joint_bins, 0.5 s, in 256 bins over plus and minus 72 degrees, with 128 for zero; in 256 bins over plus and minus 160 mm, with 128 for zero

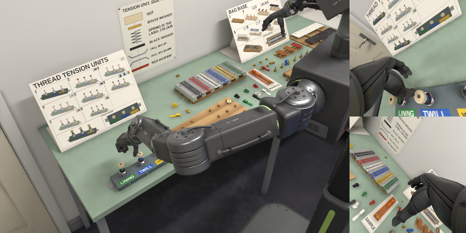R joints 34 90 -20 126 -103 71 -142, 443 -357 291, 0 0 -100, 100 0 0, 81, tips 13 -10 103, 18 89 104, 3 90 105, -11 90 102, -24 88 86. L joints 90 73 -115 94 55 -38 56, 539 440 82, -1 0 -100, -97 -23 1, 31, tips 9 -17 104, 20 -61 106, 6 -61 105, -9 -34 55, -18 -32 50. Torso joints 778. Base. Camera -156 873 933, 54 -53 -65, -72 -69 -4

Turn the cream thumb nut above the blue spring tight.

128 128 128 128 128 128 128 255 128 128 128 128 128 128 128 128 128 128 128 128 128 128 128 130 136 125 140 120 125 135 96 132 128 128 128 128 128 128 128 128 128 128 128 128 128 128 128 128 128 128
